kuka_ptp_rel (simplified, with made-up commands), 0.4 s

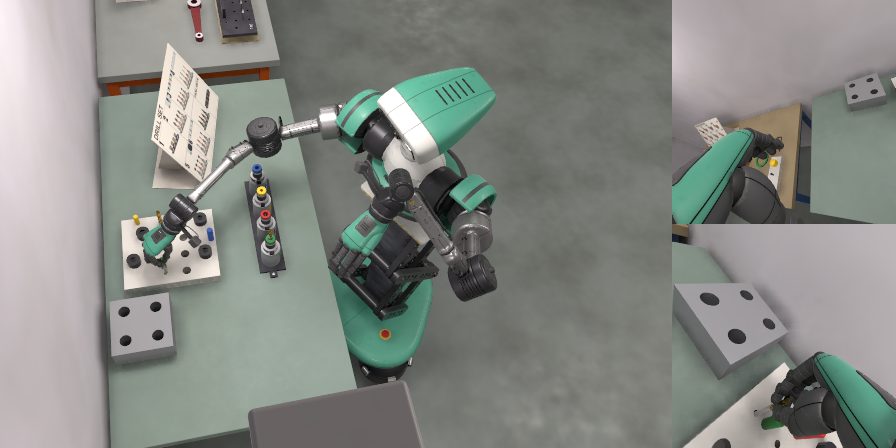R joints 79 38 -73 52 -120 56 -153, 701 -336 115, 0 -1 -100, 99 -16 0, 0, tips 15 41 124, 24 53 125, 6 55 126, -10 41 61, -22 40 55. L joints 119 37 -57 92 81 -115 50, 438 153 539, 0 0 -100, -100 0 0, 96, tips 15 12 123, 21 -106 124, 4 -106 125, -13 -107 122, -28 -104 102. Torso joints 313. Base. Camera 1025 590 1834, -40 -34 -85, -73 68 8

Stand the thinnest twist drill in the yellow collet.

R: PTP_REL {A1 5.75, A2 0.69, A3 1.12, A4 1.44, A5 1.53, A6 6.66, A7 -1.48}
R: GRIP(0.1)
